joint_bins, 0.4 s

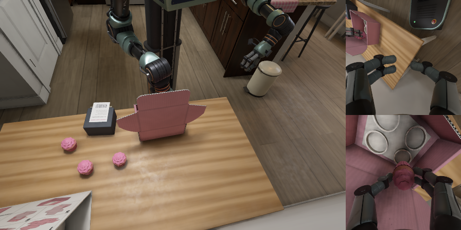R joints -32 1 128 7 -83 -105, 295 -215 890, 22 11 -97, -28 96 4, 40, tips 0 -29 145, 12 28 146, -12 28 146. L joints -25 46 125 73 -77 -69, 303 222 976, 1 -58 -82, -1 82 -58, 26, tips 0 22 129, 12 -21 130, -12 -21 130. Torso joints 851. Base. Camera 650 -478 1506, -46 37 -81, 55 83 6

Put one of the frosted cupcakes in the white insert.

128 126 107 127 149 124 50 128 128 128 128 128 128 128 128 128 128 128 128 128 128 128 52 128 128 128 128 128 128 128 128 128 128 128 128 128
